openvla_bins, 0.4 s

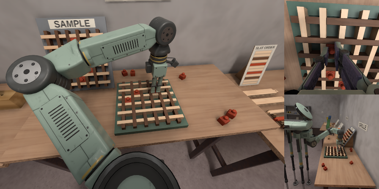R 61 -33 520, 0 68 73, 16 72 -68, 13. Base. Head -7 47. Camera 415, 0 -68 -73

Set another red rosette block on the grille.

128 128 128 128 128 128 57 128 128 128 128 128
